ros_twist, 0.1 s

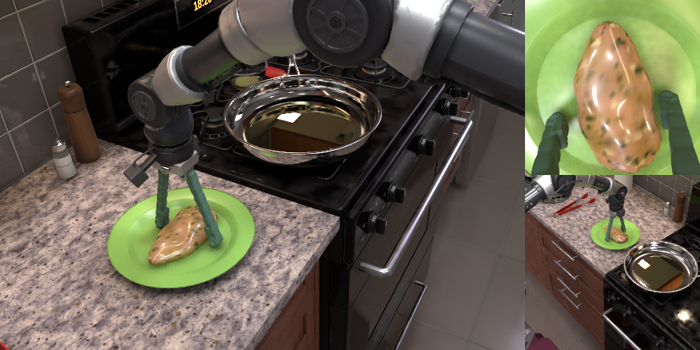R 719 5 19, 0 0 -100, 100 3 0, 96. Camera 215 520 641, 45 -67 -59, -85 -52 -6

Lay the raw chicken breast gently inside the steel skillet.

twist: {linear: {x: -0.003, y: 0.005, z: -0.004}, angular: {x: 0.00, y: 0.03, z: 0.00}}
gripper: {position: 0.056}
